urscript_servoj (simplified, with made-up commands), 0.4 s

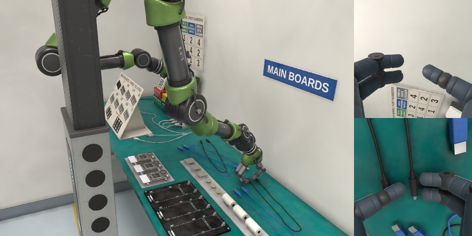R joints -19 8 55 -35 -31 -128, 509 -111 806, 0 0 -100, -99 15 0, 17, tips 0 -18 129, 12 16 130, -12 17 131. L joints 1 -50 143 -1 -32 1, 393 231 1263, 98 3 18, 18 0 -98, 23, tips 0 20 130, 12 -20 130, -12 -19 130. Torso joints 842. Base. Camera -244 -1024 1557, 39 84 -38, 91 -42 0
right: servoj([-0.3235, 0.1390, 0.9644, -0.6035, -0.5451, -2.2357])
right: rq_move(220)
right: set_thumb([0.000, -0.018, 0.129])
right: set_index([0.012, 0.016, 0.130])
right: set_middle([-0.012, 0.017, 0.131])
left: servoj([0.0255, -0.8762, 2.4896, -0.0120, -0.5537, 0.0152])
left: rq_move(209)
left: set_thumb([0.000, 0.020, 0.130])
left: set_index([0.012, -0.020, 0.130])
left: set_middle([-0.012, -0.019, 0.130])
set_torso([0.842])
set_base([0.000, 0.000, 0.0000])

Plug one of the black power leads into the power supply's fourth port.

right: servoj([-0.3228, 0.1513, 0.9241, -0.6322, -0.5201, -2.2021])
right: rq_move(219)
left: set_thumb([0.000, 0.020, 0.129])
